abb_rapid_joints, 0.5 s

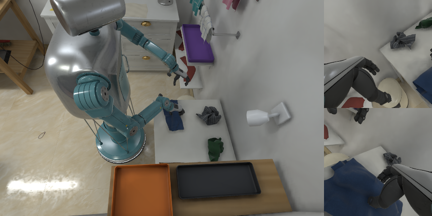R joints 20 3 -48 74 -17 -55 53, 454 -25 21, 3 0 -100, 100 7 3, 47, tips 14 17 124, 21 79 125, 4 78 125. L joints 31 35 -52 92 20 -52 54, 503 179 102, 0 -17 -99, -100 0 0, 70, tips 15 -4 125, 21 -89 125, 4 -89 125. Torso joints 366. Base. Camera 239 -595 1079, 10 50 -86, 99 -7 8
T_ROB_R: MoveAbsJ [20.1,3.0,-48.3,73.6,-16.8,-54.9,52.9], vmax, fine, tool0;
T_ROB_R: g_MoveTo 46.9;
T_ROB_R: Set_thumb [14.5,16.9,124.1];
T_ROB_R: Set_index [21.0,79.0,125.4];
T_ROB_R: Set_middle [4.0,78.5,124.9];
T_ROB_L: MoveAbsJ [31.1,35.4,-51.9,92.4,19.6,-51.7,54.1], vmax, fine, tool0;
T_ROB_L: g_MoveTo 69.9;
T_ROB_L: Set_thumb [15.1,-4.4,124.6];
T_ROB_L: Set_index [20.8,-89.4,125.2];
T_ROB_L: Set_middle [3.8,-89.2,125.2];
Set_torso [366.1];
Set_base [0.0,0.0,0.0];

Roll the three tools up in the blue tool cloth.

T_ROB_R: MoveAbsJ [19.1,3.5,-48.4,75.5,-19.2,-54.6,54.1], vmax, fine, tool0;
T_ROB_R: g_MoveTo 28.1;
T_ROB_R: Set_thumb [15.9,24.8,123.4];
T_ROB_R: Set_index [21.0,73.4,125.4];
T_ROB_R: Set_middle [4.0,74.0,125.0];
T_ROB_L: g_MoveTo 69.7;
T_ROB_L: Set_thumb [15.2,-4.7,124.6];
T_ROB_L: Set_middle [3.9,-89.4,125.2];
Set_base [0.1,0.1,0.0];
